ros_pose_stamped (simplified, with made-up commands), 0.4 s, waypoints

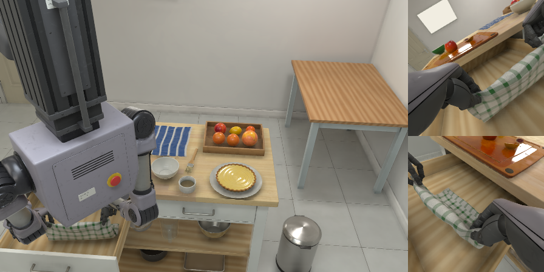R 323 -154 110, -15 49 -86, 89 -32 -33, 0, tips 14 42 124, 21 55 127, 5 59 123, -12 43 56, -28 40 51. L 473 38 117, -3 -23 -97, -63 76 -16, 2, tips 13 -41 124, 21 -55 127, 5 -61 124, -12 -43 56, -28 -40 51. Base. Camera -821 298 1452, 58 -57 -58, -69 -73 2
right_pose: {position: {x: 0.3233, y: -0.1544, z: 0.1096}, orientation: {x: -0.810, y: -0.524, z: -0.073, w: 0.253}}
right_gripper: {position: 0.0004}
right_thumb: {thumb_x: 0.0136, thumb_y: 0.0418, thumb_z: 0.1237}
right_index: {index_x: 0.0211, index_y: 0.0551, index_z: 0.1269}
right_middle: {middle_x: 0.0050, middle_y: 0.0593, middle_z: 0.1232}
right_ring: {ring_x: -0.0118, ring_y: 0.0427, ring_z: 0.0556}
right_little: {little_x: -0.0277, little_y: 0.0402, little_z: 0.0507}
left_pose: {position: {x: 0.4726, y: 0.0384, z: 0.1171}, orientation: {x: 0.333, y: -0.936, z: 0.103, w: 0.053}}
left_gripper: {position: 0.0017}
left_thumb: {thumb_x: 0.0130, thumb_y: -0.0414, thumb_z: 0.1241}
left_index: {index_x: 0.0211, index_y: -0.0553, index_z: 0.1270}
left_middle: {middle_x: 0.0050, middle_y: -0.0609, middle_z: 0.1242}
left_ring: {ring_x: -0.0118, ring_y: -0.0427, ring_z: 0.0556}
left_little: {little_x: -0.0277, little_y: -0.0399, little_z: 0.0508}
base: {forward: 0.0000, left: 0.0000, turn_left: 0.000}

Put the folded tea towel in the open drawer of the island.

right_pose: {position: {x: 0.2890, y: -0.1285, z: 0.0669}, orientation: {x: -0.789, y: -0.547, z: -0.093, w: 0.265}}
right_gripper: {position: 0.0000}
right_thumb: {thumb_x: 0.0172, thumb_y: 0.0612, thumb_z: 0.1153}
right_index: {index_x: 0.0201, index_y: 0.0377, index_z: 0.1202}
right_middle: {middle_x: 0.0050, middle_y: 0.0554, middle_z: 0.1210}
right_ring: {ring_x: -0.0115, ring_y: 0.0419, ring_z: 0.0562}
right_little: {little_x: -0.0273, little_y: 0.0395, little_z: 0.0513}
left_pose: {position: {x: 0.4389, y: 0.0640, z: 0.0744}, orientation: {x: 0.350, y: -0.934, z: 0.028, w: 0.070}}
left_gripper: {position: 0.0000}
left_thumb: {thumb_x: 0.0176, thumb_y: -0.0626, thumb_z: 0.1151}
left_index: {index_x: 0.0192, index_y: -0.0382, index_z: 0.1202}
left_middle: {middle_x: 0.0050, middle_y: -0.0536, middle_z: 0.1207}
left_ring: {ring_x: -0.0116, ring_y: -0.0421, ring_z: 0.0561}
left_little: {little_x: -0.0273, little_y: -0.0393, little_z: 0.0513}
base: {forward: 0.0001, left: -0.0003, turn_left: 0.000}
